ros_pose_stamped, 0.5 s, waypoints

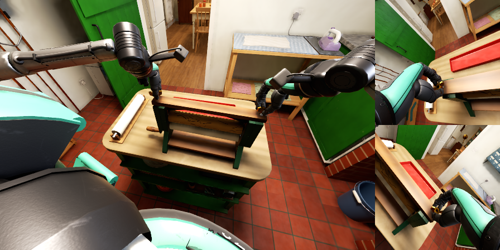R 472 14 266, 4 4 -100, 78 62 5, 11, tips 15 36 124, 24 60 125, 6 64 125, -10 41 58, -21 40 53. L 367 350 267, 3 3 -100, -79 -62 -4, 10, tips 15 -33 124, 24 -56 126, 6 -61 125, -10 -42 57, -22 -41 52. Base. Head 32 47. Camera 81 41 561, 55 36 -75, 52 -85 -2
right_pose: {position: {x: 0.4716, y: 0.0140, z: 0.2659}, orientation: {x: 0.435, y: 0.900, z: 0.025, w: 0.009}}
right_gripper: {position: 0.0111}
right_thumb: {thumb_x: 0.0150, thumb_y: 0.0360, thumb_z: 0.1238}
right_index: {index_x: 0.0242, index_y: 0.0604, index_z: 0.1253}
right_middle: {middle_x: 0.0059, middle_y: 0.0637, middle_z: 0.1248}
right_ring: {ring_x: -0.0097, ring_y: 0.0413, ring_z: 0.0582}
right_little: {little_x: -0.0215, little_y: 0.0404, little_z: 0.0529}
left_pose: {position: {x: 0.3666, y: 0.3500, z: 0.2671}, orientation: {x: -0.899, y: 0.437, z: -0.006, w: 0.020}}
left_gripper: {position: 0.0101}
left_thumb: {thumb_x: 0.0152, thumb_y: -0.0333, thumb_z: 0.1241}
left_index: {index_x: 0.0242, index_y: -0.0561, index_z: 0.1255}
left_middle: {middle_x: 0.0059, middle_y: -0.0608, middle_z: 0.1252}
left_ring: {ring_x: -0.0104, ring_y: -0.0419, ring_z: 0.0571}
left_little: {little_x: -0.0217, little_y: -0.0414, little_z: 0.0518}
base: {forward: 0.0000, left: 0.0000, turn_left: 0.000}
head: {pan: 0.552, tilt: 0.826}

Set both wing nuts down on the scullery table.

right_pose: {position: {x: 0.4708, y: 0.0135, z: 0.2862}, orientation: {x: 0.427, y: 0.904, z: 0.026, w: 0.009}}
right_gripper: {position: 0.0000}
right_thumb: {thumb_x: 0.0161, thumb_y: 0.0433, thumb_z: 0.1219}
right_index: {index_x: 0.0231, index_y: 0.0563, index_z: 0.1243}
right_middle: {middle_x: 0.0059, middle_y: 0.0609, middle_z: 0.1239}
right_ring: {ring_x: -0.0106, ring_y: 0.0429, ring_z: 0.0559}
right_little: {little_x: -0.0216, little_y: 0.0418, little_z: 0.0509}
left_pose: {position: {x: 0.3662, y: 0.3499, z: 0.2867}, orientation: {x: -0.903, y: 0.429, z: -0.006, w: 0.021}}
left_gripper: {position: 0.0000}
left_thumb: {thumb_x: 0.0152, thumb_y: -0.0398, thumb_z: 0.1221}
left_index: {index_x: 0.0231, index_y: -0.0525, index_z: 0.1244}
left_middle: {middle_x: 0.0062, middle_y: -0.0572, middle_z: 0.1235}
left_ring: {ring_x: -0.0103, ring_y: -0.0425, ring_z: 0.0575}
left_little: {little_x: -0.0213, little_y: -0.0414, little_z: 0.0518}
base: {forward: -0.0001, left: 0.0000, turn_left: 0.000}
